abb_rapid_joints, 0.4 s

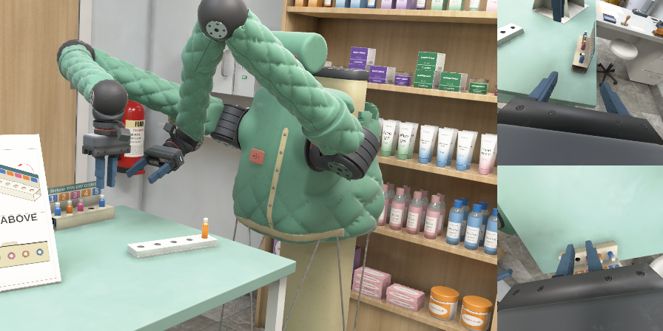R joints 115 33 -106 112 -72 81 -24, 681 -46 121, 0 -1 -100, 99 14 0, 22. L joints 130 -8 -113 133 66 -96 -31, 500 -156 99, 88 12 -46, 14 -99 -1, 80. Torso joints 463. Camera 1449 1196 467, -70 -69 -19, -71 70 8
T_ROB_R: MoveAbsJ [115.1,33.1,-106.3,111.8,-71.8,81.0,-23.7], vmax, fine, tool0;
T_ROB_R: g_MoveTo 21.7;
T_ROB_L: MoveAbsJ [130.4,-7.8,-112.8,133.0,66.5,-96.0,-31.2], vmax, fine, tool0;
T_ROB_L: g_MoveTo 80.2;
Set_torso [463.4];

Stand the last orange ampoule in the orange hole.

T_ROB_R: MoveAbsJ [115.6,23.6,-104.2,114.6,-70.2,78.0,-12.0], vmax, fine, tool0;
T_ROB_R: g_MoveTo 24.7;
T_ROB_L: MoveAbsJ [130.4,-8.0,-112.8,132.9,66.5,-96.0,-31.2], vmax, fine, tool0;
